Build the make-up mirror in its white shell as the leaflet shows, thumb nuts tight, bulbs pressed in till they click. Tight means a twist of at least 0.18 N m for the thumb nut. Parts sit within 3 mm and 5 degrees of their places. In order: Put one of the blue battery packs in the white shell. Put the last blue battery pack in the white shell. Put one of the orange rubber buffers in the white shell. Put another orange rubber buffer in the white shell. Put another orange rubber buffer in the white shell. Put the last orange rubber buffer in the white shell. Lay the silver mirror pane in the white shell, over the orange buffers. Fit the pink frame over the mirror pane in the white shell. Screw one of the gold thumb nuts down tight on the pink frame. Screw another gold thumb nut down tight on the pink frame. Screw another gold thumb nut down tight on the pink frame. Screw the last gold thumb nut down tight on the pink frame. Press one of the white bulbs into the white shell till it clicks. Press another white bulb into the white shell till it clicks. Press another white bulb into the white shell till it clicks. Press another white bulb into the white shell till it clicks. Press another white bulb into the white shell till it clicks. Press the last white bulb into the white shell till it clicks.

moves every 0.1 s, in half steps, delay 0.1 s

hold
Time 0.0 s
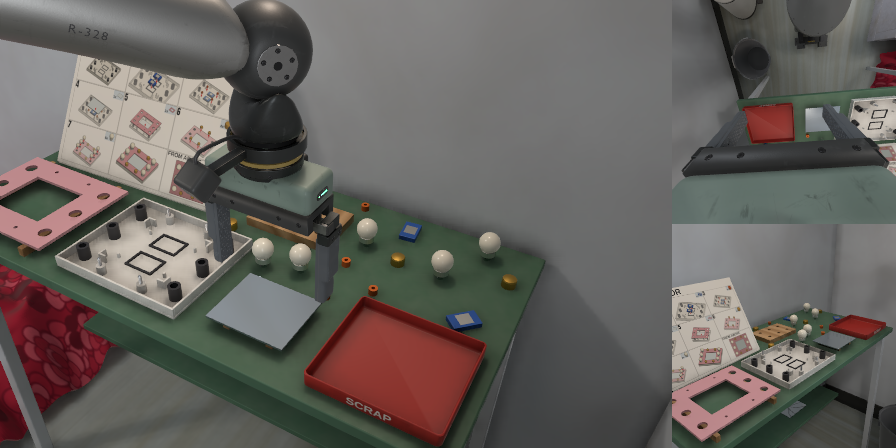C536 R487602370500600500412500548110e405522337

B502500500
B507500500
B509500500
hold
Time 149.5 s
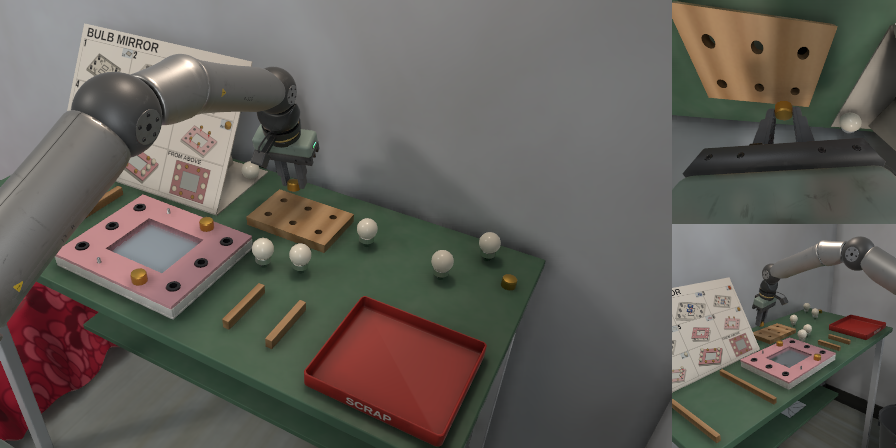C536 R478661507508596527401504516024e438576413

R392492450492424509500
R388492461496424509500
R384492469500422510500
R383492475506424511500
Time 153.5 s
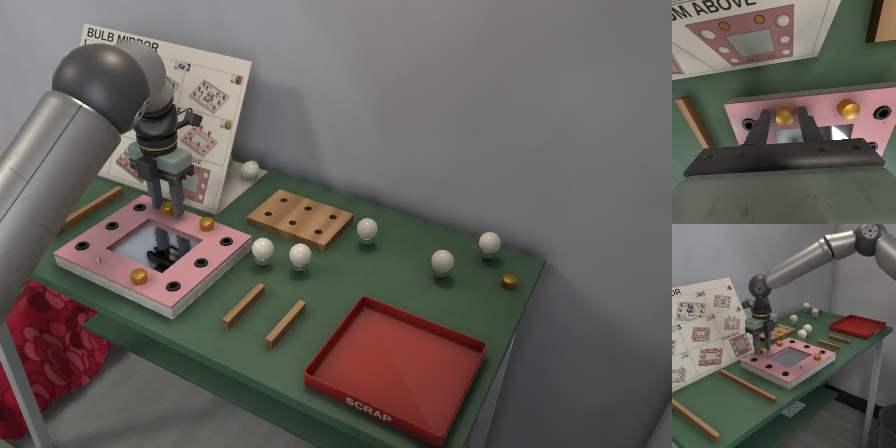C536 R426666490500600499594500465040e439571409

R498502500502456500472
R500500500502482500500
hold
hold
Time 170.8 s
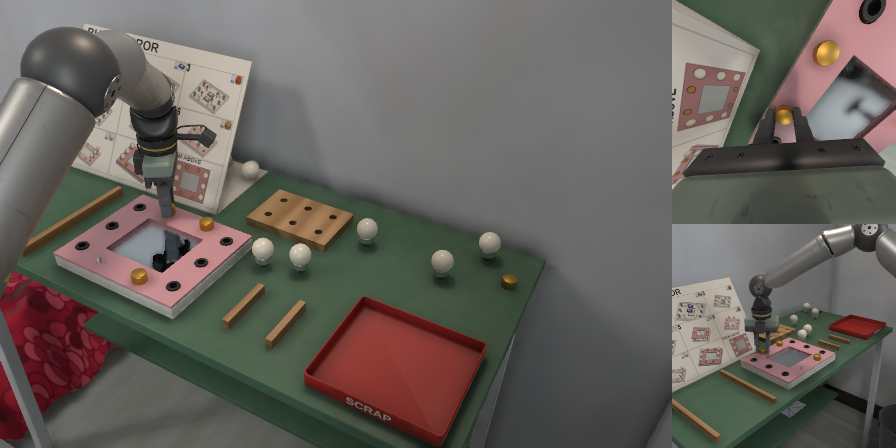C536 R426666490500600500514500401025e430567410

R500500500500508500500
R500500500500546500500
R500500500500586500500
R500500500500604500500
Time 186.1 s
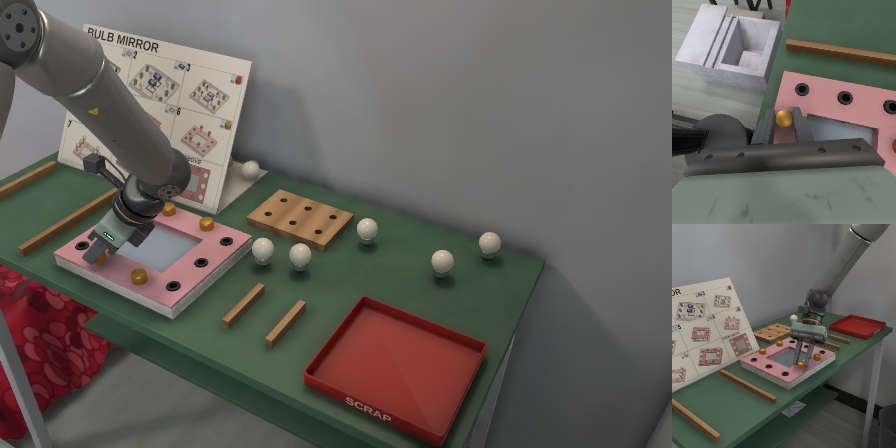C536 R403664453437577513520500598024e418547394

hold
hold
R500500500500500500516
hold
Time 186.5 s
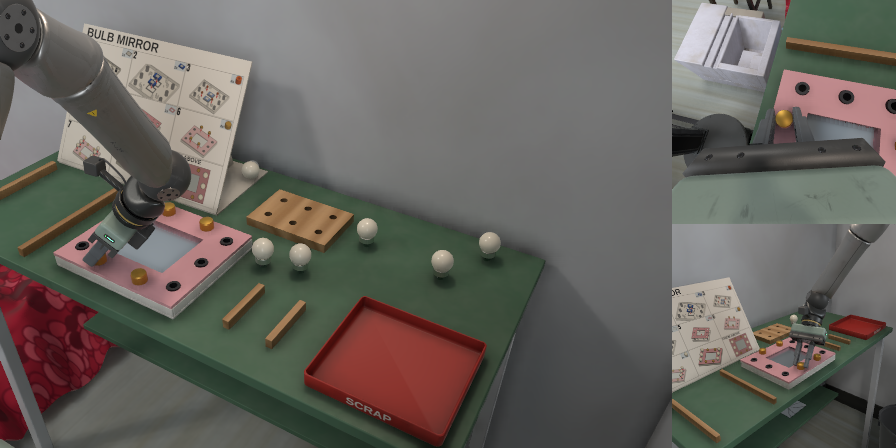C536 R403664453437577513520500598040e418548395

hold
hold
R500502500506492493500
R500502500516474481500
R500504498525452469500
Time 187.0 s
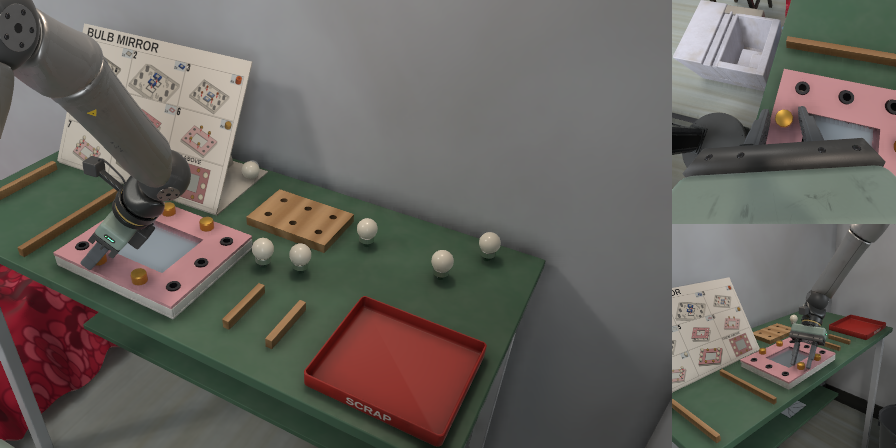C536 R403665453440579512514495599040e417547394

R502504498532432456500
R504504499532418448500
R508506502528412447500
R510506502519408449500
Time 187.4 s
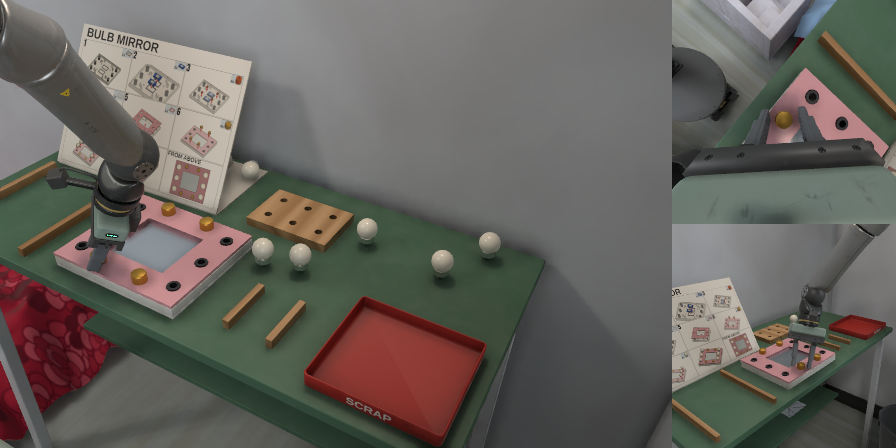C536 R403665452465593506456478587040e408543390

R510506502513406452500
R504502501507404459500
R504500501504400470500
R502500500501396484500
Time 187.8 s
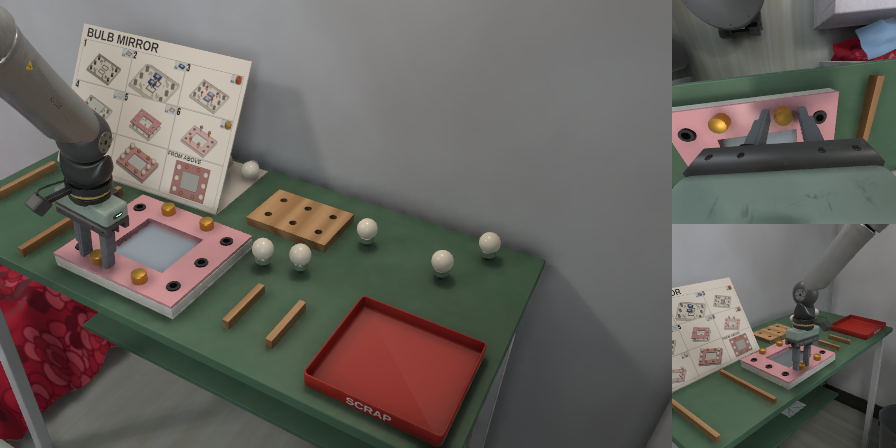C536 R405666453495600501405495531040e400542390

R500500498499396494500
R500500500500394498500
R500500500500394500500
R500502500500394500500
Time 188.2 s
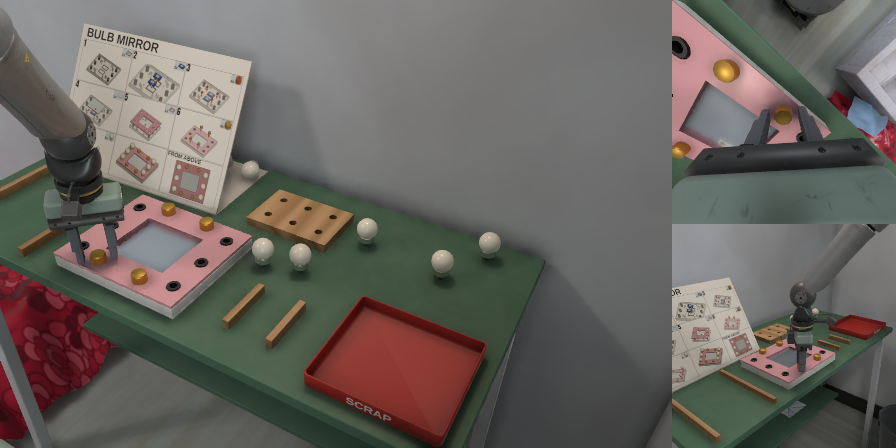C536 R405666453500600500413500451040e405542390

R500502500500394500500
R500500500500394500500
R500500500500394500500
R500500500500394500500
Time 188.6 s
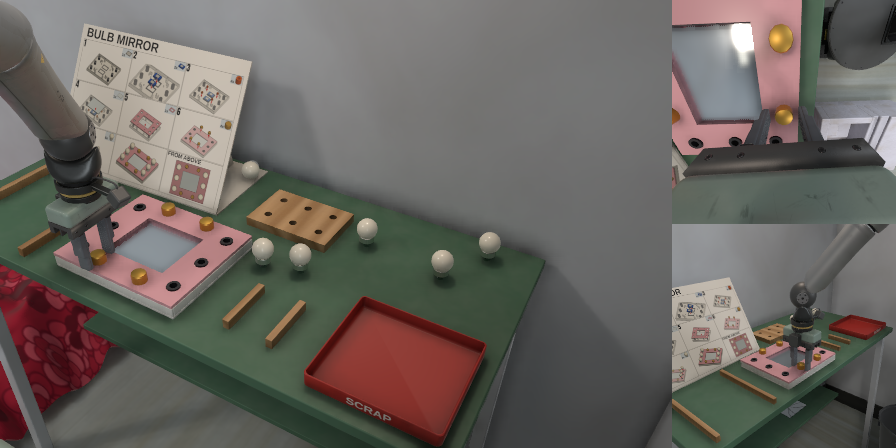C536 R405666453500600500477500403040e412543390

R500500500500394500500
R500502500500392500500e527506500
R500502500500392500500
R500500500500394500500
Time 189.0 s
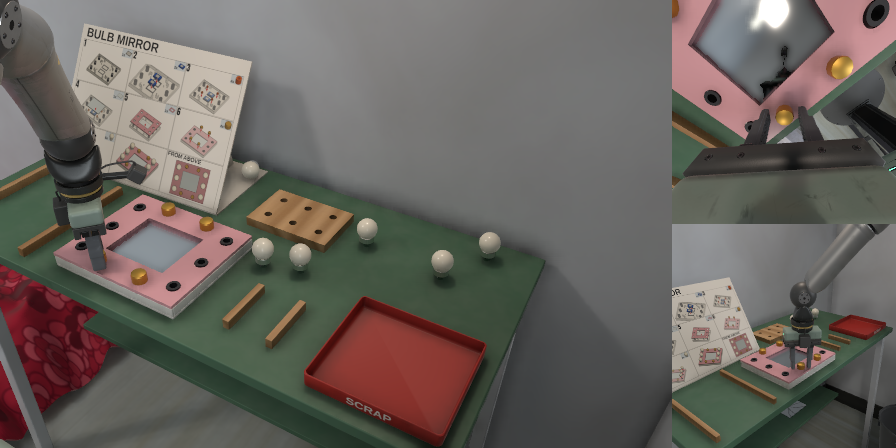C536 R405666453500600500556500417040e419544389

R502500498500394500500
R500500500500406500500
R500500500500428500500
R500500500500454500472
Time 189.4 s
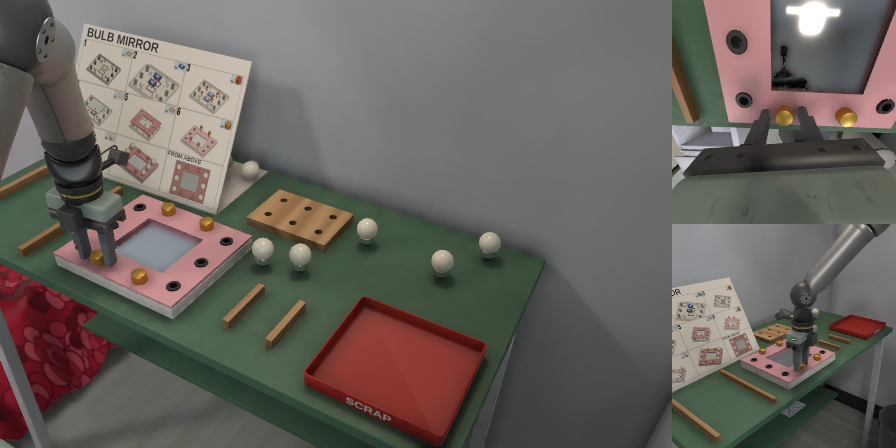C536 R405666453500600500598500478040e426547389

hold
R498500500500496500500
hold
hold
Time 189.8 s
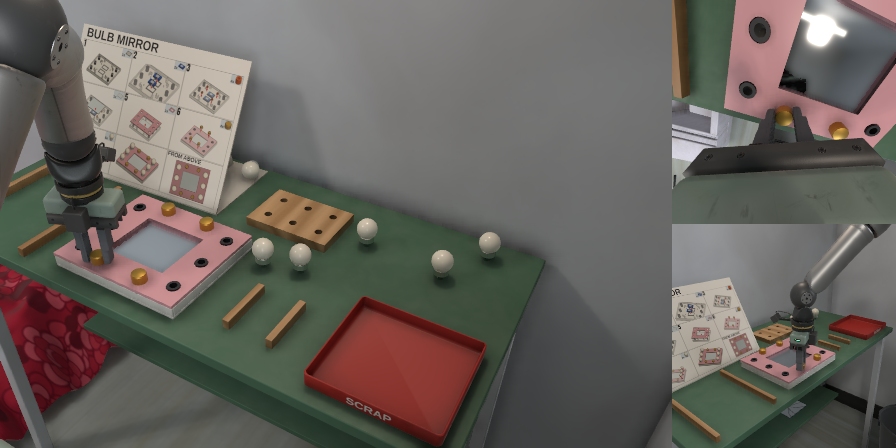C536 R405666453500600500600500492025e427547389

hold
R500500500500550500500
R498500500500600500500
R498500500500614500500
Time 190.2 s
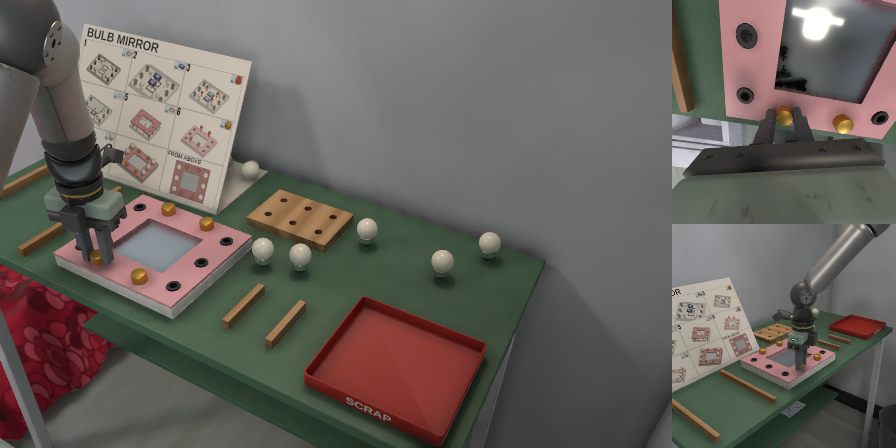C536 R405666453500600500590500456025e423546389

R498500500500616502500
R498500500500616500500
R498500500500616500500
R498500500500616500500
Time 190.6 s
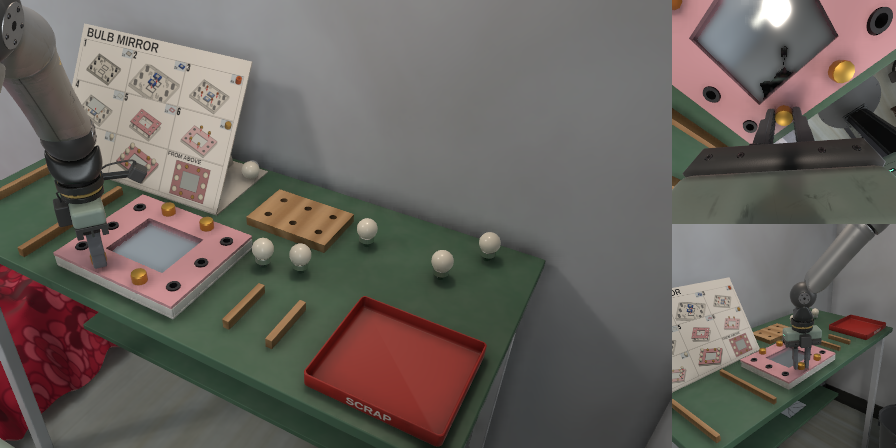C536 R405666453500600500522500402025e415543389

R498500500500616500500
R498500500500616500500
R498500500500614500500
R498500500500614500500
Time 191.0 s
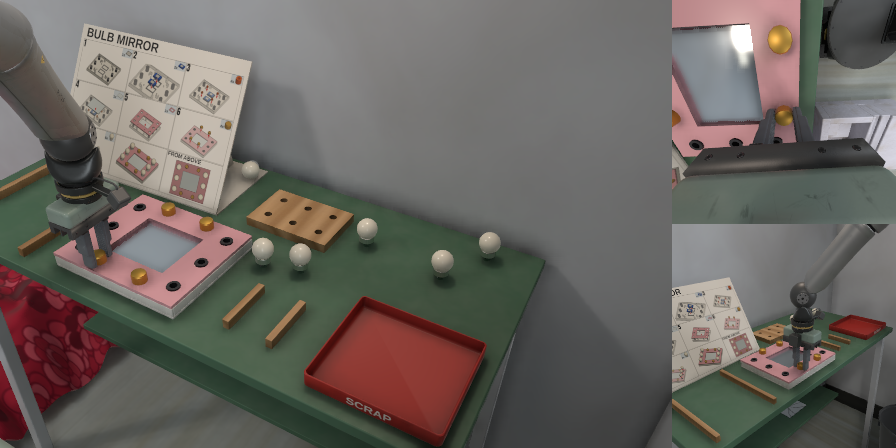C536 R405666453500600500437500422025e408542390

R500500500500616500500
R500500500500616500500
R500500500500616500500
R498500500500616500500
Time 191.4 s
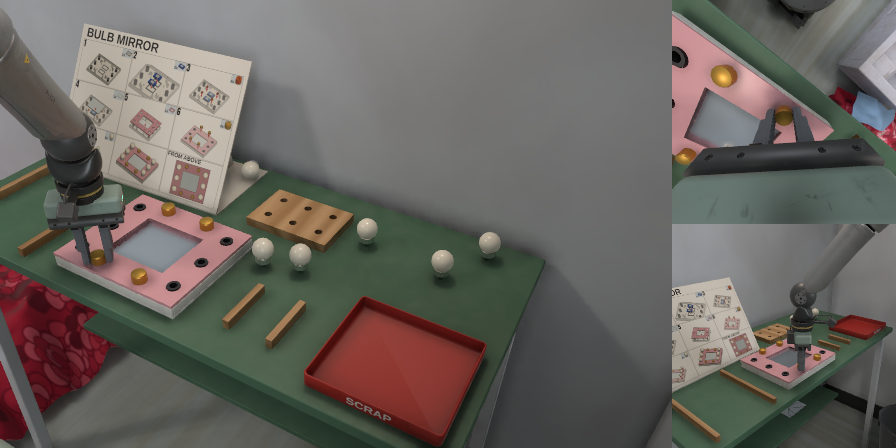C536 R405666453500600500400500500025e401542390

R498500500500616500500
R500500500500614500500e463502502
R500500500500616500500
R500500500500616500500
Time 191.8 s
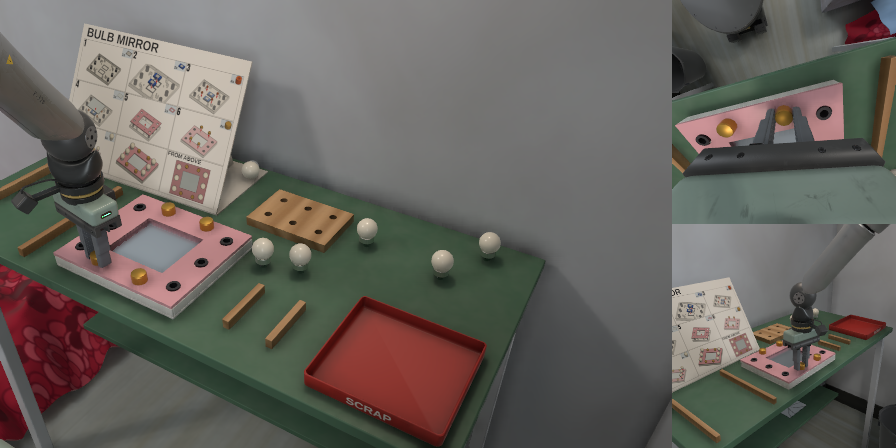C536 R405666453500600500438500578025e393543391

R500500500500614500500
R500500500500616500500
R500500500500616500500
R500500500500616500500
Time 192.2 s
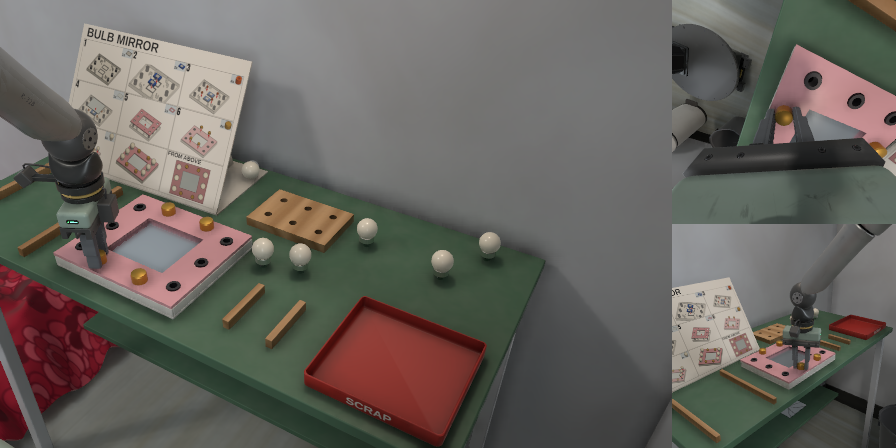C536 R405666453500600500523500597025e386544392

R500500500500614500500
R500500500500616498500
R500500500500608500514
R500498500500564500510
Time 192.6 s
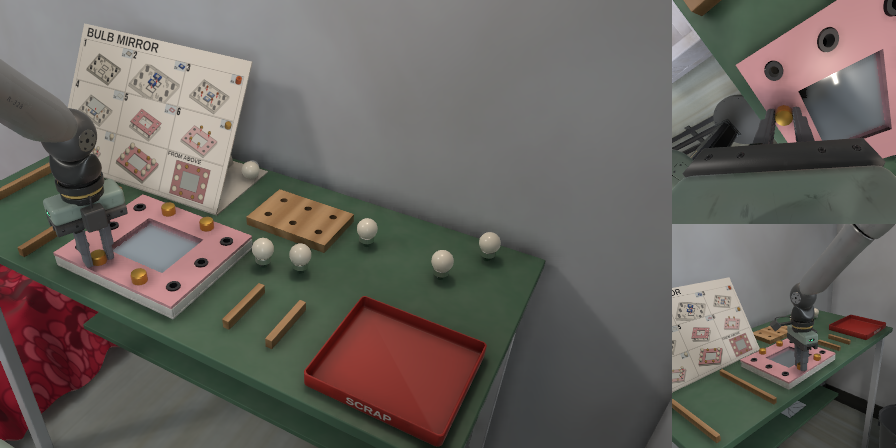C536 R405666453500600500589500545032e379546392

R500498500500520500500
R500500500
hold
hold
R500500500500452498500
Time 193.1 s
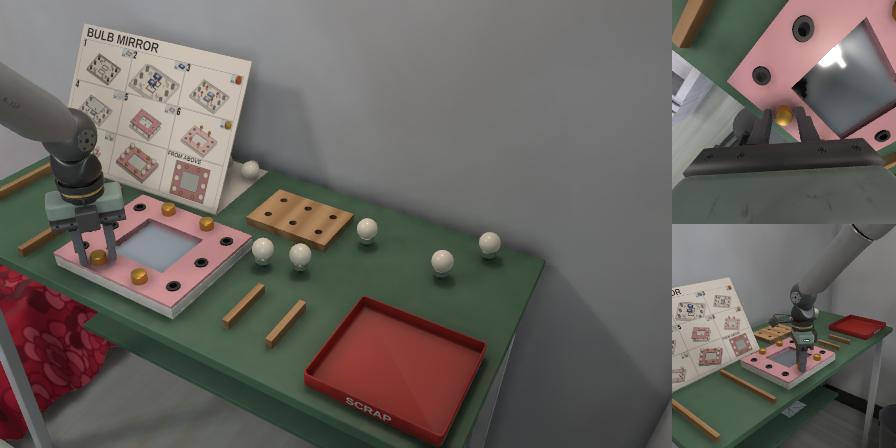C536 R405666453500600500593500537035e378546392

R500500500500404498500
R500500500500390500500
R500500500500388500500
R500500500500388500500
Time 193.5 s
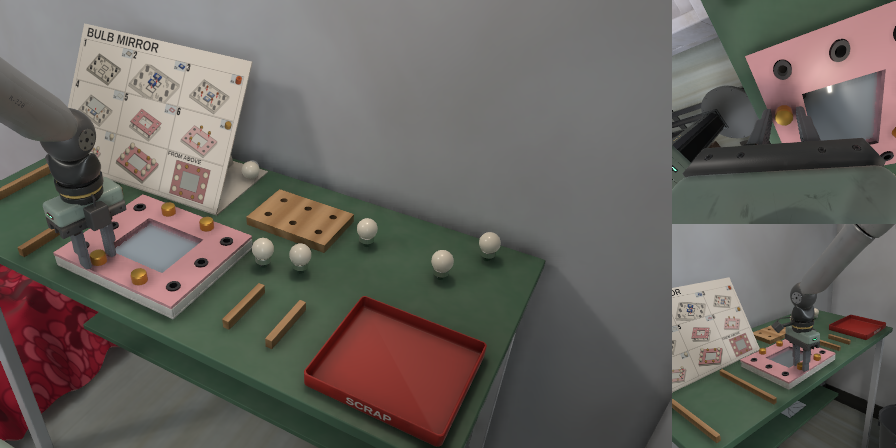C536 R405666453500600500548500588035e385544391

R500500500498388500500
R500500500498388500500
R500500500500388500500
R500500500500390502500
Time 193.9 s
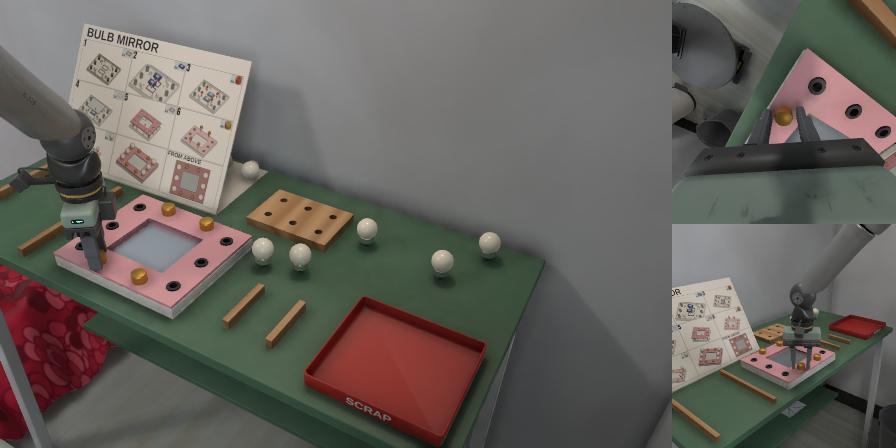C536 R405666453500600500464500593035e392543391

R500500500500388502500
R500500500500388500500
R500500500500388500500
R500500500500390500500
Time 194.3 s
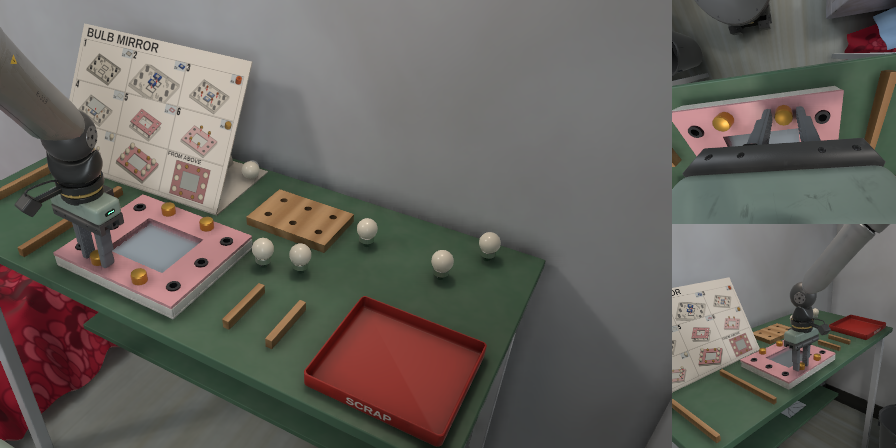C536 R405666453500600500405500532035e400542390

R500500500500390500500
R500500500500388500500e523500499
R500500500500388500500
R500500500500390500500
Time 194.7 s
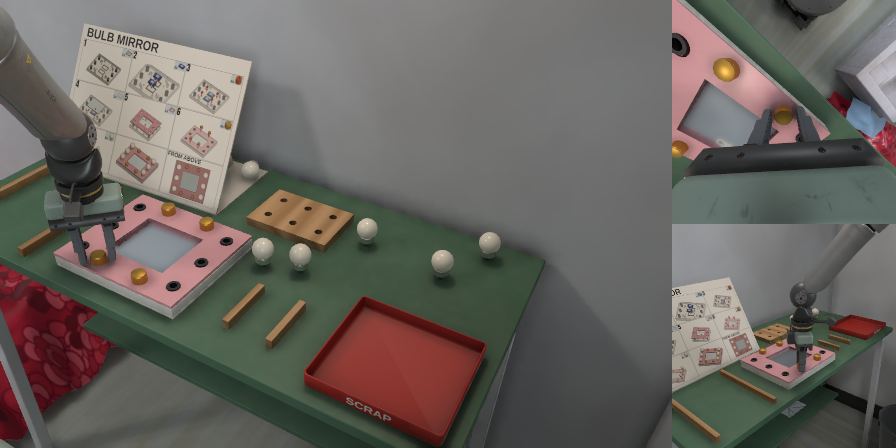C536 R405666453500600500414500449035e405542390

R500500500500390500500
R500500500500388500500
R500500500500396500477
R500500500500438500500
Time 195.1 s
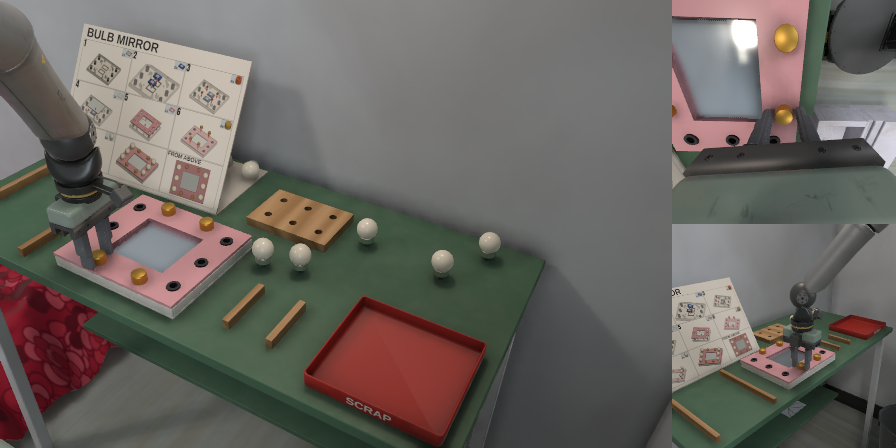C536 R405666453500600500482500402030e412543390

R500500500500480500500
hold
R500500500500508500500
R500500500500550500500
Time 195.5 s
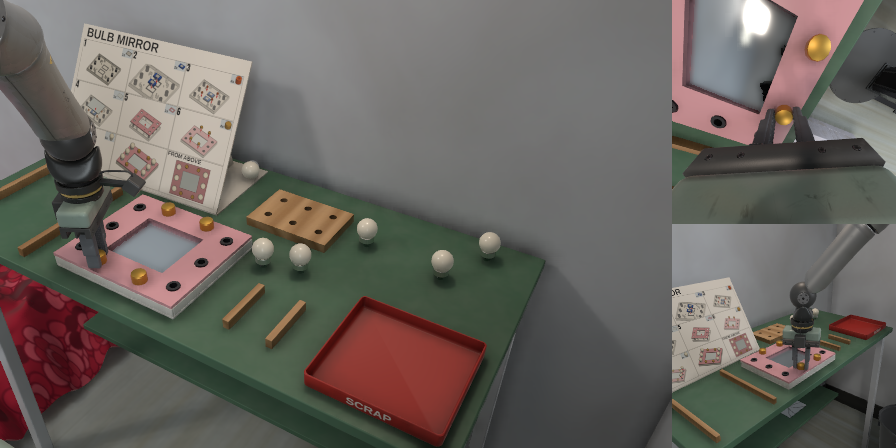C536 R405666453500600500500500400025e413543390

R500500500500594500500
R500500500500612500500
R500500500500616500500
R500500500500616500500
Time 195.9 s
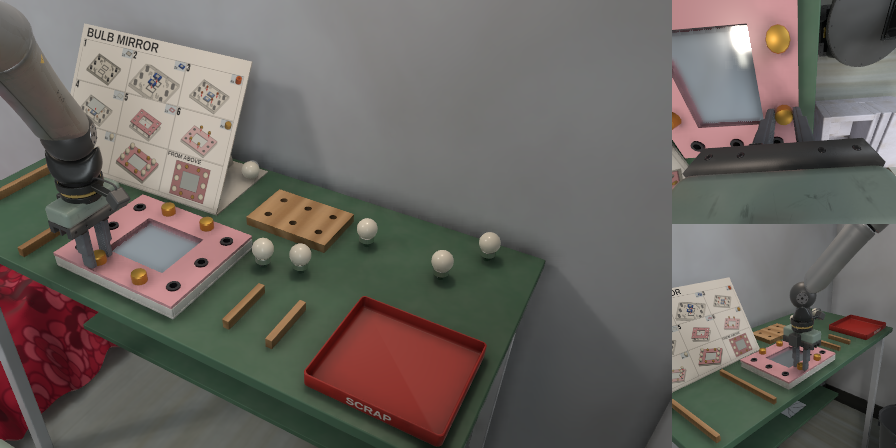C536 R405666453500600500435500424025e407542390

R500500500500614500500
R500500500500614500500
R500500500500616500500
R498500500500616500500
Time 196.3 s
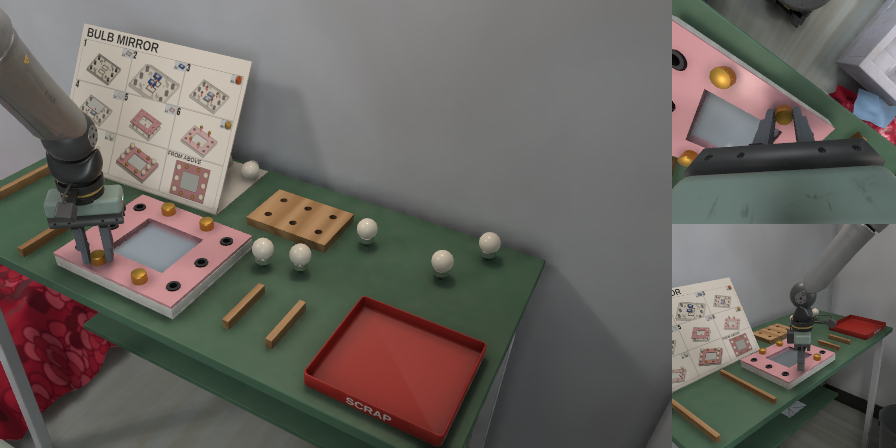C536 R405666453500600500400500503025e400542390

R498500500500616500500
R498500500500616500500
R498500500500616500500
R498500500500614500500
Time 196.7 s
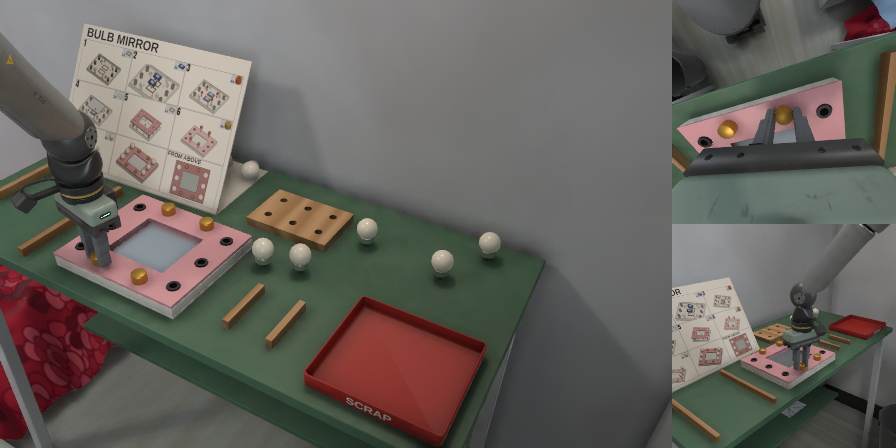C536 R405666453500600500441500580025e393542391

R498500500500614500500
R498500500500616500500e460508506
R498500500500616500500
R498500502500616500500
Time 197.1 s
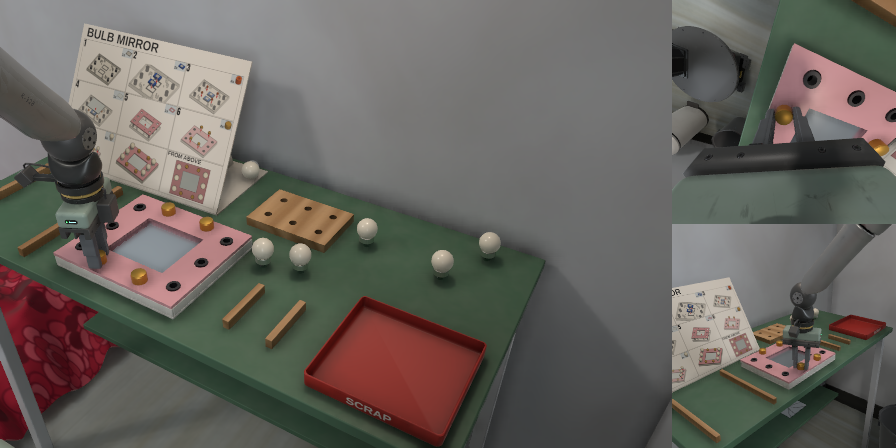C536 R405666453500600500525500597025e385544392

R498500502500616500500
R498500502500614500500
R498500502500614500500
R498500502500616500500
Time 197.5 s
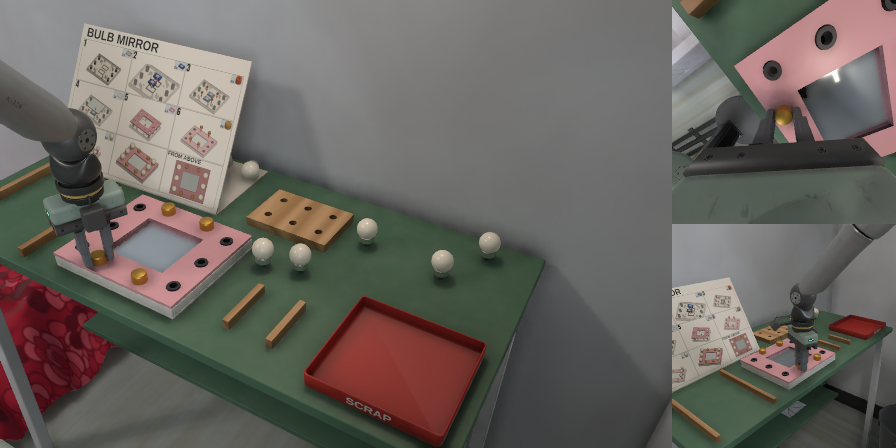C536 R405666452500600500591500541025e376546393

R500500502500608500514
R500500502500564500510
R500498502500520498500
hold
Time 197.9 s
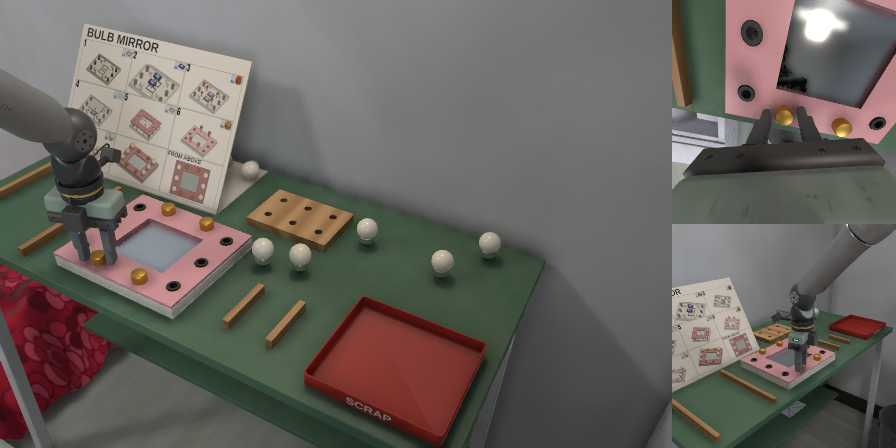C536 R405666453500600500598500479035e371548393

R500502500500500500500
R500502500
hold
hold
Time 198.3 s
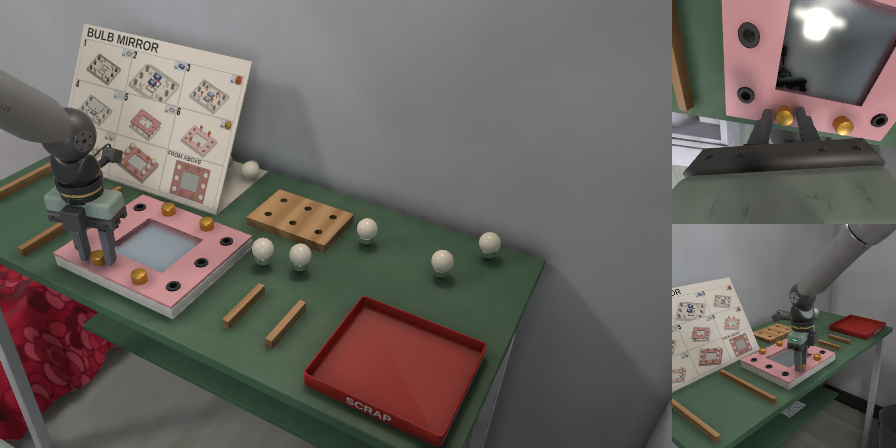C536 R405666453500600500598500479035e371548393

R500500500500452500500
R500500500500402500500
R502500498500386500500
R500500500500386500500
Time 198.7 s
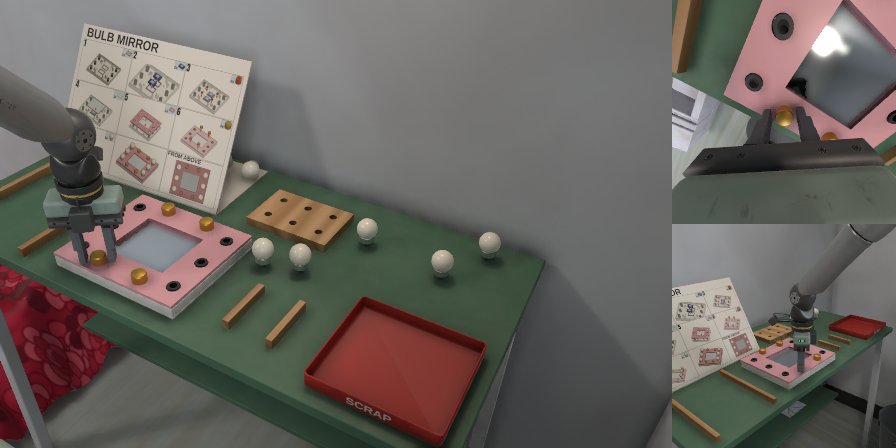C536 R405666453500600500593500537035e377546393

R500500500500388500500
R500498500500388502500
R500500500500386502500
R500500500500386500500
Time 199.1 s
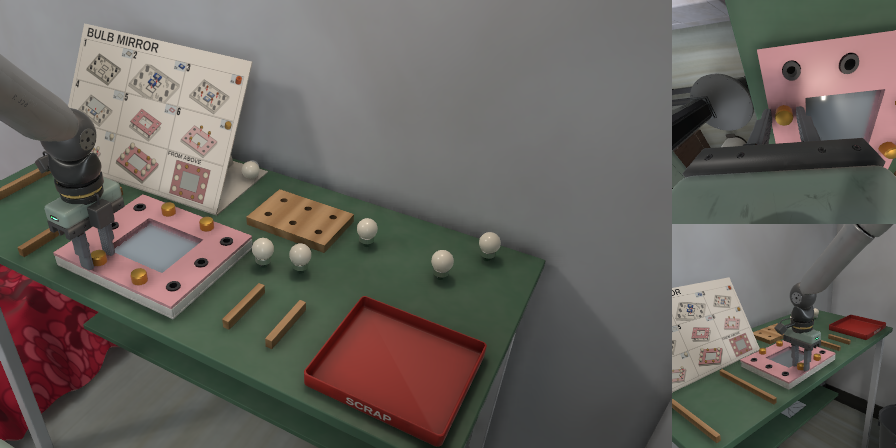C536 R405666453500600500530500595035e386544392

R500500500500388500500
R500500500500388500500
R500500500500386500500
R500500500500386500500
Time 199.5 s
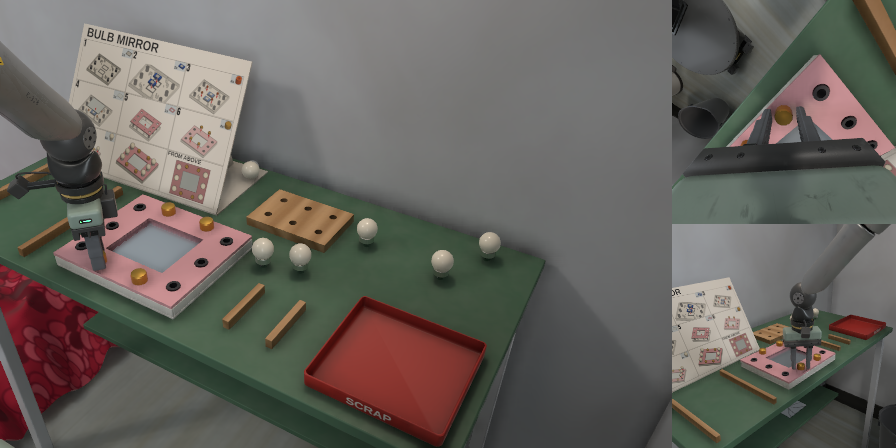C536 R405666453500600500446500584035e393542391

R500500500500386500500
R500500500500386500500
R500500500498388500500
R500500500498388500500e523500499
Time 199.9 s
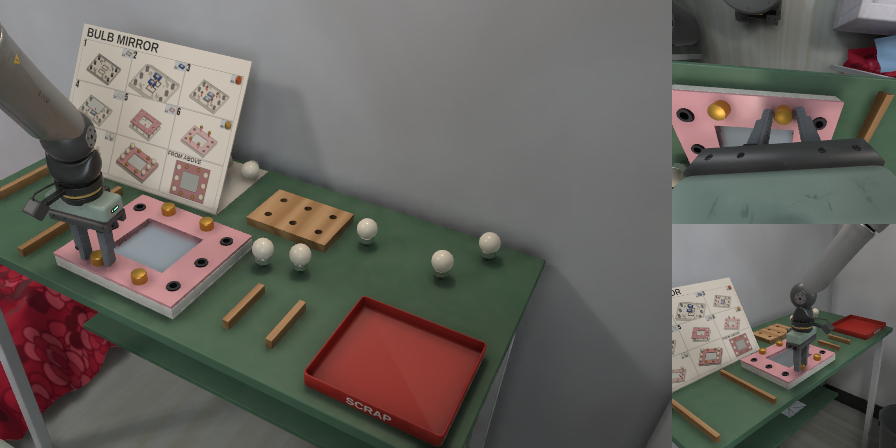C536 R405666453500600500401500512035e400542390

R500500500500386500500
R500500500500386500500
R500500500500388500500
R500500500500388500500
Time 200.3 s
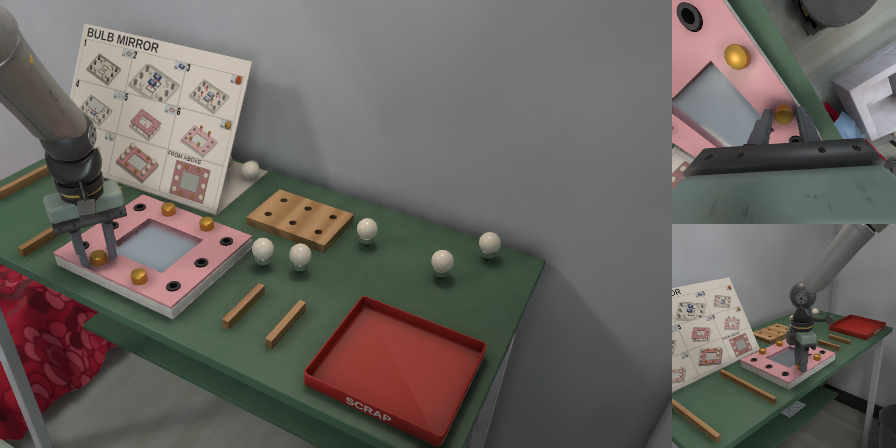C536 R405666453500600500428500431035e406542390

R500500498500388500500
R500500500500394500477
R500500500500436500500
R500500500500480500500
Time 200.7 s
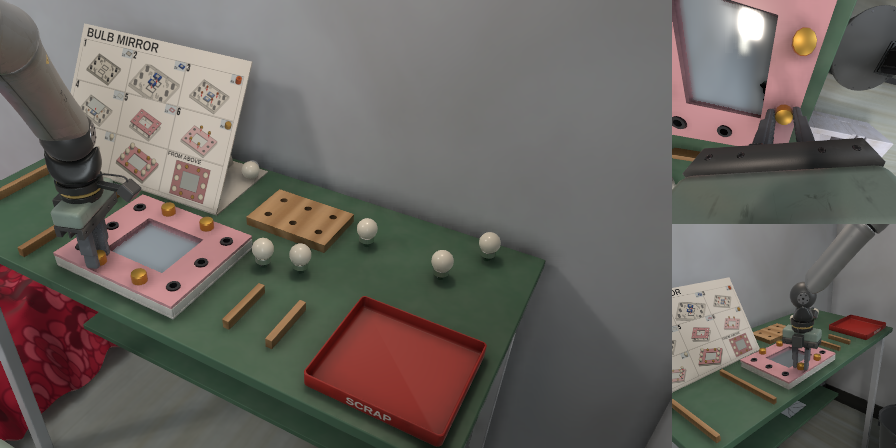C536 R405666453500600500490500400025e412543390

hold
R500500500500508500500
R500500500500550500500
R500500500500594500500
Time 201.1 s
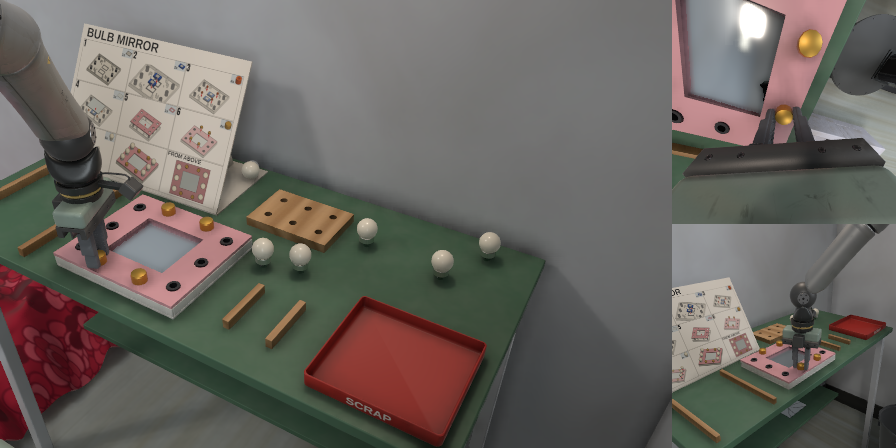C536 R405666453500600500475500403025e411543390

R500500500500612500500
R500500500500616500500
R500500500500616500500
R500500500500616500500
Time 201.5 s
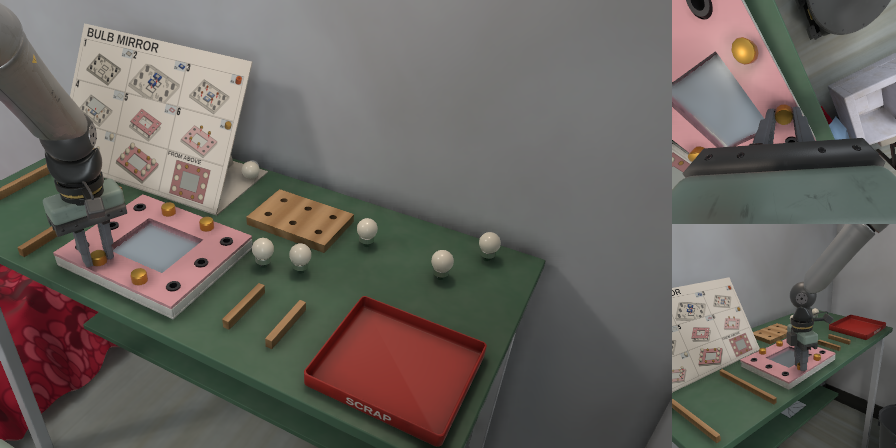C536 R405666453500600500409500458025e404542390

R500500500500616500500
R500500500500616500500
R498500500500616500500
R498500500500614500500
